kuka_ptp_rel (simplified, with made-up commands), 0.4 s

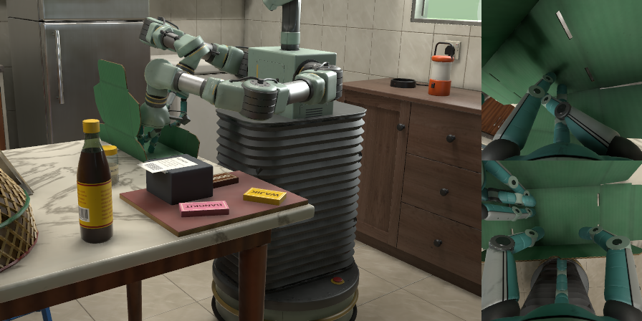R joints 111 17 -97 117 -133 103 8, 484 -19 82, 47 0 -88, -45 -86 -23, 60, tips 0 -38 147, 32 19 147, -33 19 146. L joints 88 26 -78 83 -115 102 115, 563 66 22, 2 -32 -95, 0 95 -32, 30, tips 0 -34 130, 12 -12 155, -16 -9 156. Torso joints 138. Base. Camera 1194 1570 453, -51 -81 -27, -85 53 2

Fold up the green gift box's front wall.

R: PTP_REL {A1 -1.30, A2 0.35, A3 1.12, A4 -3.39, A5 5.11, A6 -0.21, A7 -4.09}
R: GRIP(34.4)
R: SET_thumb({thumb_x 0.0, thumb_y 12.7, thumb_z -3.7})
R: SET_index({index_x -16.4, index_y -10.8, index_z -5.6})
R: SET_middle({middle_x 12.9, middle_y -8.3, middle_z -3.9})
L: GRIP(29.3)
L: SET_middle({middle_x 1.7, middle_y 1.5, middle_z -1.2})
